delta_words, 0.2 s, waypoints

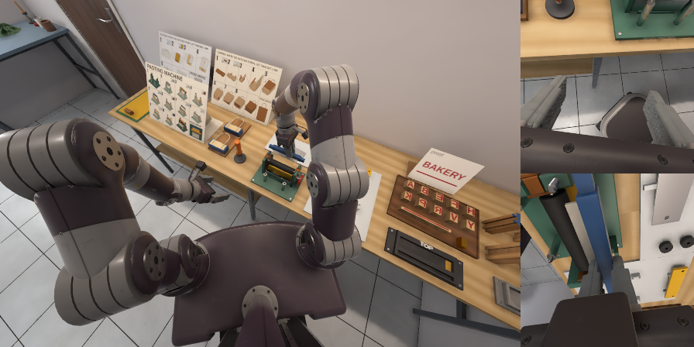R 130 601 456, 24 96 -15, 50 1 87, 15. L -165 617 296, 44 79 43, 71 -1 -70, 94. Base. Camera 748, 0 86 51, 100 0 0

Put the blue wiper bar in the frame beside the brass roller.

R down 3 near 1 tipaway 0 close 15 L right 0 B500500500
